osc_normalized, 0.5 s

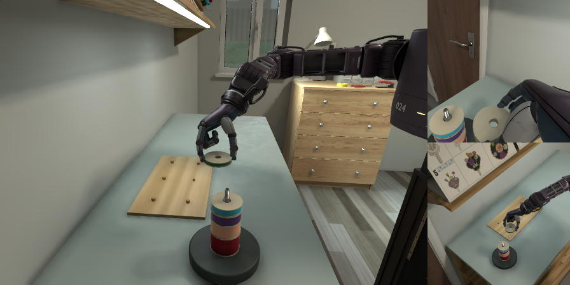R 566 71 176, -9 54 -84, 99 16 0, 35, tips 12 5 104, 13 68 105, 5 37 53, -8 36 47, -18 35 43. Base. Camera 592 550 397, -4 -93 -37, -100 3 2

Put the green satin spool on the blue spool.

[-0.075, 0.475, -0.022, -0.006, -0.002, 0.235, 0.51, 0.000, 0.000, 0.000, 0.000, 0.000, 0.000, 0.000, 0.000, 0.000, 0.000, 0.000, 0.000, 0.000, 0.000, 0.000, 0.000, 0.000, 0.000]
